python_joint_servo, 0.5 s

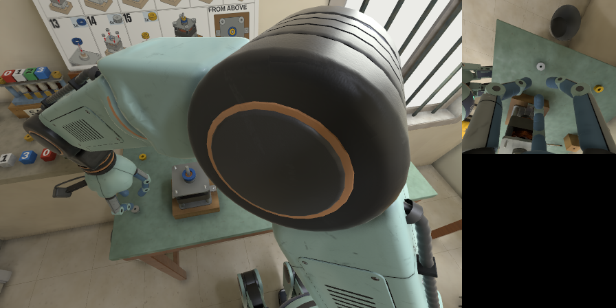R joints -51 22 92 -10 60 67, 322 393 83, 0 -1 -100, 98 -19 0, 28, tips 0 -22 147, 20 11 147, -19 11 146. Torso joints 150. Base. Camera 54 196 571, 57 -12 -81, -20 -98 0
arm.servo_j([-0.887, 0.390, 1.598, -0.182, 1.042, 1.162])
arm.gripper.move(0.028)
arm.move_thumb(0.000, -0.022, 0.147)
arm.move_index(0.020, 0.011, 0.147)
arm.move_middle(-0.019, 0.011, 0.146)
torso.move(0.150)
base.move(0.000, 0.000, 0.000)

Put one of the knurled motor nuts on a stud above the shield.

arm.servo_j([-0.896, 0.444, 1.595, -0.186, 0.989, 1.178])
arm.gripper.move(0.029)
arm.move_thumb(0.000, -0.023, 0.147)
arm.move_middle(-0.019, 0.011, 0.147)
